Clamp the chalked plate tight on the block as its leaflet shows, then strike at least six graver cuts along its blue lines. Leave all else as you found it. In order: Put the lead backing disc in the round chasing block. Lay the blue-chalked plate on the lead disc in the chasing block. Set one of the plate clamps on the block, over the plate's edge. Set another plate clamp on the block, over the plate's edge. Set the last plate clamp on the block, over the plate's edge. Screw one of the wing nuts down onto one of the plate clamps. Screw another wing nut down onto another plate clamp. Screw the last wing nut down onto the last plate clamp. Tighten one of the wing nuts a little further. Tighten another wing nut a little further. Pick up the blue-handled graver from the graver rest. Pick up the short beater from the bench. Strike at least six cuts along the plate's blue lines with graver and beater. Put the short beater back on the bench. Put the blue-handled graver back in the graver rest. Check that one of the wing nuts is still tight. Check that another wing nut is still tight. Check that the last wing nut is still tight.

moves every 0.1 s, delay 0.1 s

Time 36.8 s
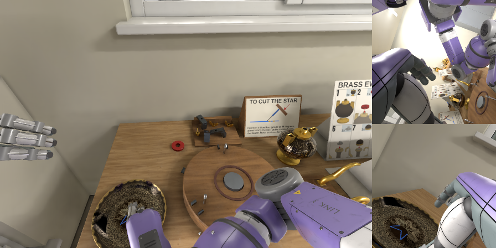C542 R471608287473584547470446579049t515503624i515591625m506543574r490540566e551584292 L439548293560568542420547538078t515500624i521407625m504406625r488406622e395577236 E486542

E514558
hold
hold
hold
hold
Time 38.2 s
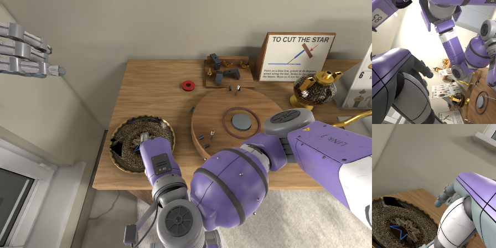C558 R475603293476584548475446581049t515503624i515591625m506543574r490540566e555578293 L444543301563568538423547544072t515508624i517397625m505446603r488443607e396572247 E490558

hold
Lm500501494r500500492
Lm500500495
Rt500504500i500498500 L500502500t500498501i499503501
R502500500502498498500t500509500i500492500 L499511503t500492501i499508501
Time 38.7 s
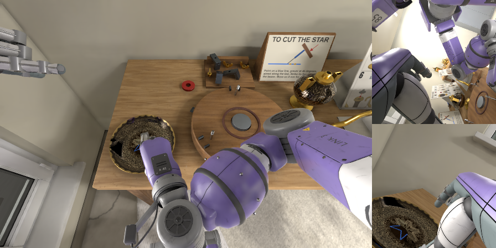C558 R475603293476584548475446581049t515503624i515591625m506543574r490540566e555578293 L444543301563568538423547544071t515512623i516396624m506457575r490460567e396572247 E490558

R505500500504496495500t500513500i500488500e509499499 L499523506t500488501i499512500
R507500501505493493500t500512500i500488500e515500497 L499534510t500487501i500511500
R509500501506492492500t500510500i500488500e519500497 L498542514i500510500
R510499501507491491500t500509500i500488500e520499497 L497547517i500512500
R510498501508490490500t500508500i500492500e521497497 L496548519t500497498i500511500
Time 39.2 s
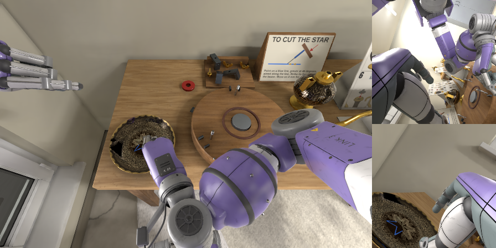C558 R478603293479583552463444574027t515518624i515576626m506543574r490540566e560578292 L443557306563568538423547544047t515497626i515412626m506456574r490460566e399577244 E490558

R511499501508490490500t500508500i500494500e522495497 L497549520t500492499i500511500e502504496
R511499501508490490500t501503500i501494499e520490501 L496551520t500490500i500512500e501501499
R510498501508490490500t502514496i503481495m500500498r500500498 L495550519t500489500i500512500e506504504
R510498502508490490500t500501500i500499500m500500501r500500501 L497549518t500489500i500506500e511506508
R509502501507490490500t500507499i500495499m500500499r500500499 L498547515t500490500i500504500e511505508
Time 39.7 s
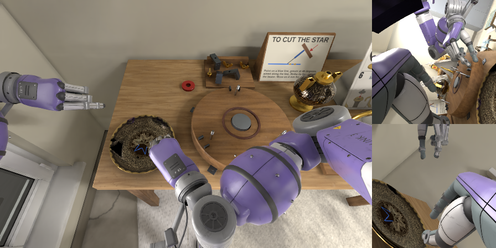C558 R484601294484577561439443556007t516530623i516560624m507543573r490540565e571574292 L441584316564567538424547544027t515486625i515431626m506456574r490460566e403581244 E490558

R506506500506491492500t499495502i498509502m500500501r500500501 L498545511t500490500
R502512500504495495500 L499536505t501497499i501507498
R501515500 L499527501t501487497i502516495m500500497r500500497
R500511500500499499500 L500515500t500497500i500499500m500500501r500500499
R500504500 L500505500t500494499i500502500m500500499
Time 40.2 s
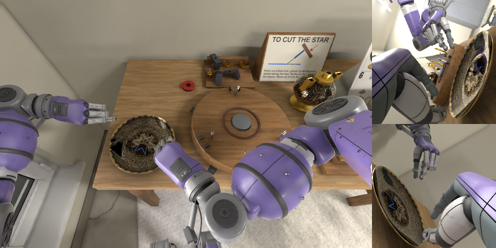C558 R487606295485573566427447542010t515529624i515564625m507544574r490540566e575570293 L440605321564567538424547544009t516473623i516442624m506456573r490460565e408584247 E490558

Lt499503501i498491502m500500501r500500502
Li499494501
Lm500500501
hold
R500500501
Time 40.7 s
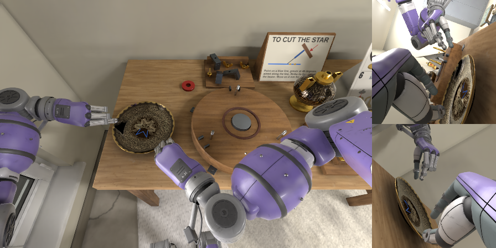C558 R487607295485574566426447542011t515528625i515565625m507544574r490540566e575570293 L440607321563568538423547544011t515471624i515435625m506456574r490460566e408584247 E490558

R501498509500498500500 L498497506500498500500
R501495519500496500500 L497494512500495500500
R502491528500494500500e517471511 L496492517500493500500
R502489533500492500500e520464511 L495492519500492500500
R502491534500492500500e521466507 L495494518500492500500
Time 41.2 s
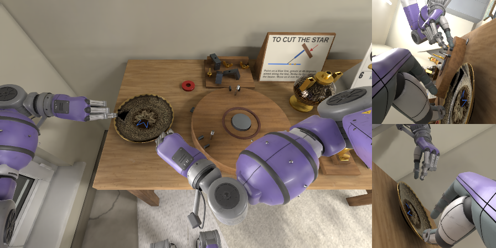C558 R487604302482573565424447538011t515528625i515565625m507544574r490540566e580563296 L439604325561568542421547539011t515472624i515435625m506456574r490460566e408583249 E490558

R502495531500492501500e518472503 L496498515500493500500
R502506520500494501500 L498506509500495500500
R501515506 L500512503500497500500
R500513500 L500510500
hold
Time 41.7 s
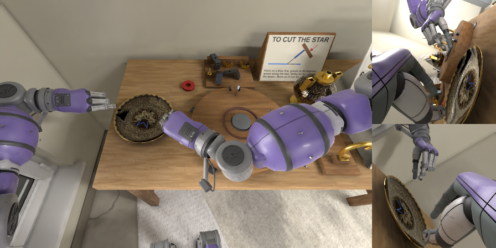C558 R488605314474573563421447529011t515528625i515565625m507544574r490540566e587553297 L437605332556568548417547530011t515472624i515435625m506456574r490460566e409583250 E490558

L500501500
hold
R500500501500500499500 L500500501
R499497506502501497500 L499496507
R497494512504503495500 L498492514
R496491518506505494500 L498490520
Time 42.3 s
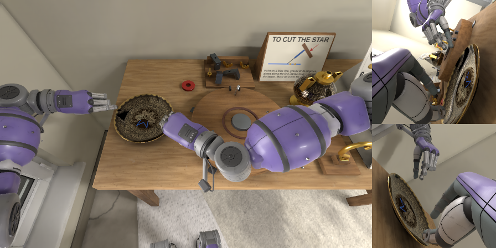C558 R487606315475573564420448529011t515528625i515565625m507544574r490540566e586553298 L437606333556568548417547530011t515472624i515435625m506456574r490460566e410582252 E490558

R496490521507506492500e484494512 L498492522
R497501514506504494500e486498509 L499502514
R498513505503502497500 L500512505
R500513501 L500511500
hold
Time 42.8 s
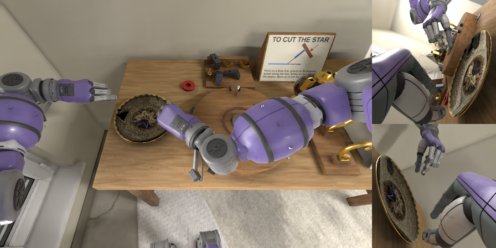C558 R486605323488568572417453530011t515528625i515565625m507544574r490540566e579553301 L436606341556568548417547530011t515472624i515435625m506456574r490460566e411577260 E490558

hold
R500500499
R500501499
R500506500501500500500 L500506500
R500512500 L500513500501500500500
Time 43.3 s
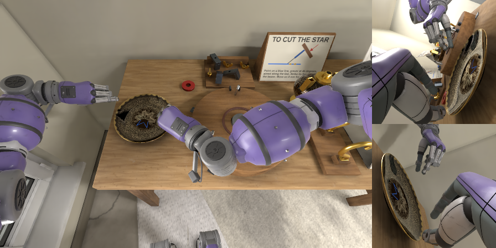C558 R486607323488568572417453530011t515528625i515565625m507544574r490540566e579554301 L436607341556568548417547530011t515472624i515435625m506456574r490460566e412578261 E490558

R499517500 L501517500
R499519499 L501518500
R499519499e494508499 L501519500
R499518500 L501518500
R496512502 L504512499
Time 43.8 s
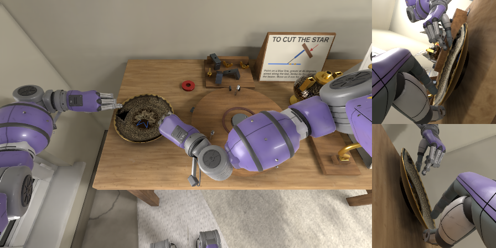C558 R486616323488567573417453530011t515528625i515565625m507544574r490540566e577559300 L437616341556567549417547530011t515472624i515435625m506456574r490460566e414578262 E490558

R493506503 L508506497
R494501503 L506502497
hold
hold
hold
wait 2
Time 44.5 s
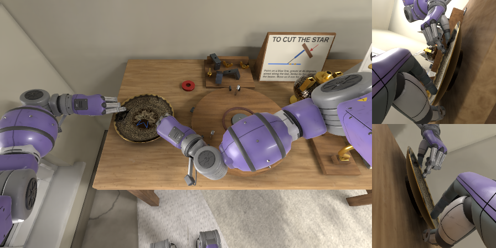C558 R484619324488568573417453530011t515528625i515565625m507544574r490540566e574561300 L439619340556567549417547530011t515472624i515435625m506456574r490460566e415579262 E490558

R499500500 L499500500 B500501499
R497500500500499500500 L497500499500499500500 B499501496
R495500500500498500500 L494500498500498500500 B499501493
R494500500500498500500 L493500497500498500500 B498502490
R493500501500498500500 L491500497500497500500 B498503487
R491500501500497500500 L489500496500497500500 B497503485
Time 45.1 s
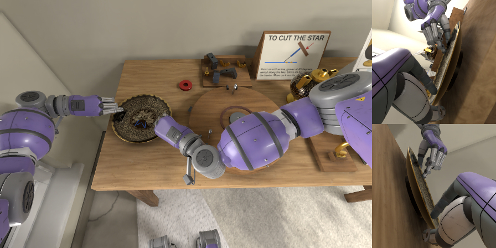C558 R481619324486568572416453528011t515528625i515565625m507544574r490540566e573561301 L436619339554567550416547528011t515472624i515435625m506456574r490460566e414580260 E490558

R489500501500496500500 L487500495500497500500 B497503483
R489500501500496500500e492497505 L487500494500496500500 B497504481
R488500501500496500500e491497505 L486501493500496500500 B497504479
R486500500500495500500e491498504 L484500493500496500500 B496504478
R486500501500495500500 L484500493500495500500 B496504478
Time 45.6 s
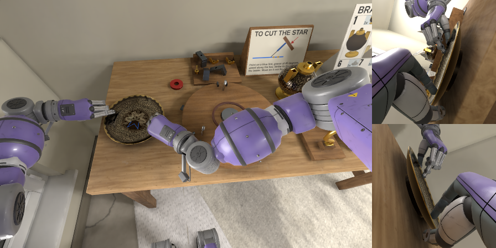C558 R475619324481568571414453522011t515528625i515565625m507544574r490540566e569560303 L429619336551567554414547522011t515472624i515435625m506456574r490460566e411581254 E490558

R487500500500495500500 L485500492500495500500 B496505478
R486500500500496500500 L485500492500495500500 B496505477
R486500499500496500500 L485500492500496500500 B496505478
R487500499500495500500 L486500492500496500500 B497504479
R489500500500496500500 L487500493500496500500 B497504480
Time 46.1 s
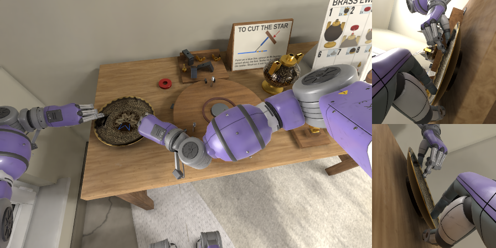C558 R467619324475568569413453514011t515528625i515565625m507544574r490540566e565560304 L421619332546568558413547515011t515472624i515435625m506456574r490460566e408583248 E490558

R490500500500497500500e492497503 L489500494500496500500 B497503482
R490500499500497500500e492497503 L490500494500497500500 B497503483
R492500499500497500500e494498502 L491500494500497500500 B497503486
R494500499500497500500 L493500495 B498502489
R495499500 L495500496500499500500 B499502492
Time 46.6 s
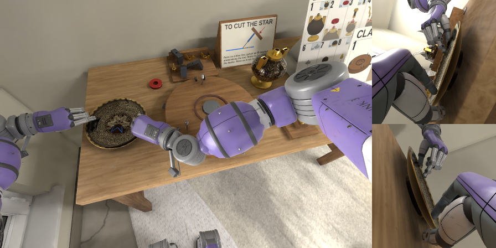C558 R462619324471567568412453509011t515528625i515565625m507544574r490540566e561559305 L415619329542568561412547509011t515472624i515435625m506456574r490460566e406583243 E490558

R497500500500499500500 L497500498500499500500 B499501495
B499500497
hold
hold
hold
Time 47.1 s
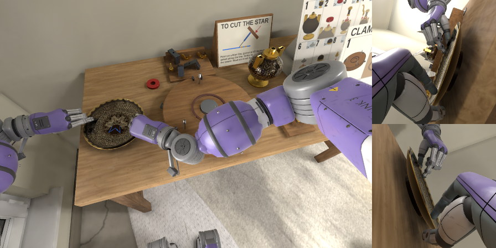C558 R461619324470567568412453507011t515528625i515565625m507544574r490540566e560559305 L413619328541568561412546508011t515472624i515435625m506456574r490460566e405583242 E490558

Rt500503500i500499500 Lt500499500i500501500
Rt500506500i501496500 Lt500496500i500504500
hold
Rt500505500i500496500 Lt500496500i500504500
Rt500505500i500496500 Lt500497500i500504500
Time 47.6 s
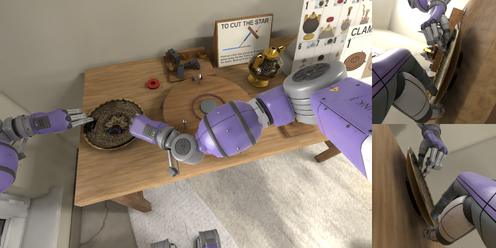C558 R461619324470567567412453507004t515534625i516561625m507544574r490540566e561559305 L413619328541568561412547508006t515468624i515438625m506456574r490460566e405583242 E490558

Rt500505500i500496500 Lt500497500i500504500
Rt500505500i501496500 Lt500497500i501505500
Rt500500499i501496500 Lt500497500i501505500
Ri500497500 Lt500497500i501505500
Rt501515495i502489496m500500499r500500499 Lt500496500i499500500
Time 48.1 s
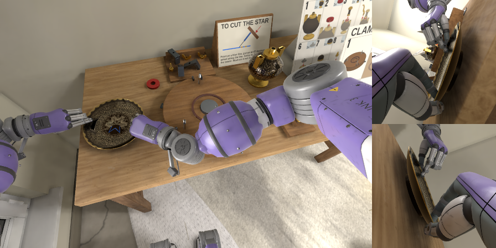C558 R461619324470567568412453507000t516537625i516557626m507544574r490540566e561559305 L414619328541568561412547508000t515464624i516444626m506456574r490460566e405583242 E490558

Rt502528489i504478489m500500497r500500497 Lt501490496i502512495m500500499r500500499
Rt502524491i504481491 Lt503476489i505526487m500500497r500500497
R500499500t501523491i503481491m500500497r500500497 Lt504470485i507531483
R500493500t502526488i505477488m500500497r500500497 L500493500t501478491i504522490m500500497r500500497
R500485500t502529486i506473486m500500497 L500485500t501475488i505524487m500500497r500500497
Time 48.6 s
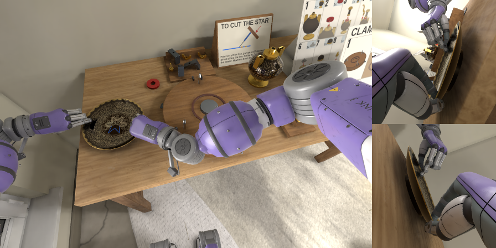C558 R461619324470567567412453507000t517540624i517555625m507544570r490540562e561559305 L414619328541568561412547508000t517462624i517448625m506456572r490460564e405583242 E490558

R504474500t501533483i505470483m500500497r500500497 L504474500t501471486i505527485m500500497r500500497
R509466501t502536480i507468481m500500497e513475507 L509466501t502467483i506530482m500500497r500500497
R515461502t502538478i507467479m500500497r500501497e517470507 L515461502t502464480i507532479m500500497r500499497
R519459503m500500497e523468504 L519459503m500500497r500499497
R525463504500501499500m500500497r500501498e528471499 L526464505500501500500m500500497
